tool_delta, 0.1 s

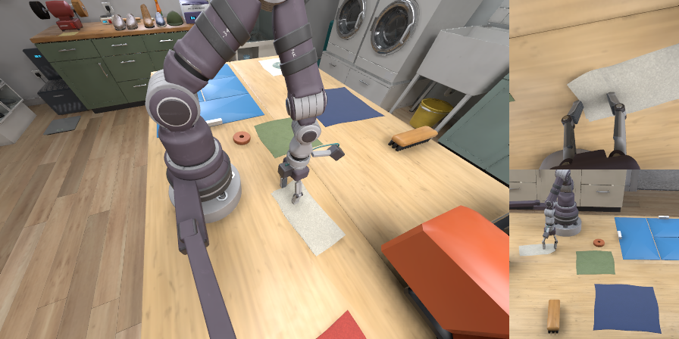R 88 367 238, 1 100 -1, 44 -1 -90, 44. Camera 382, 0 77 64, 100 0 0

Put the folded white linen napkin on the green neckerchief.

R500511500500500500493
